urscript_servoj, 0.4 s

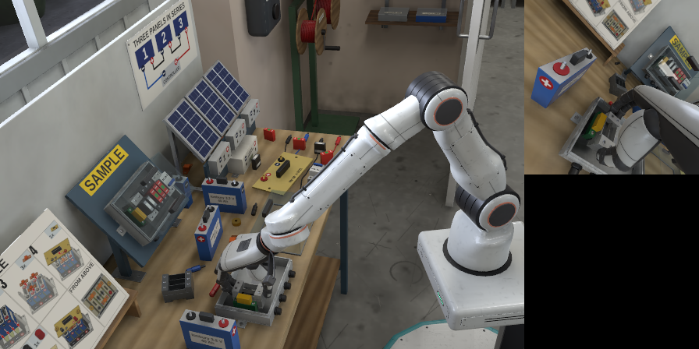R joints -12 22 108 -62 38 62, 668 37 51, -8 -14 -99, 93 -38 -2, 73, tips 20 17 177, 33 111 178, 8 112 177, -14 61 79, -31 60 72. Torso joints 510. Base. Camera 589 1007 1102, 1 -81 -58, -99 5 -9
servoj([-0.2059, 0.3919, 1.8916, -1.0895, 0.6705, 1.0859])
rq_move(119)
set_thumb([0.020, 0.017, 0.177])
set_index([0.033, 0.111, 0.178])
set_middle([0.008, 0.112, 0.177])
set_ring([-0.014, 0.061, 0.079])
set_little([-0.031, 0.060, 0.072])
set_torso([0.510])
set_base([0.000, 0.000, 0.0000])

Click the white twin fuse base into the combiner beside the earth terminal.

servoj([-0.2064, 0.4141, 1.8998, -1.1190, 0.6514, 1.1302])
rq_move(147)
set_thumb([0.027, 0.079, 0.158])
set_index([0.031, 0.081, 0.171])
set_middle([0.008, 0.083, 0.169])
set_ring([-0.014, 0.062, 0.079])
set_torso([0.509])
set_base([0.000, 0.000, 0.0001])
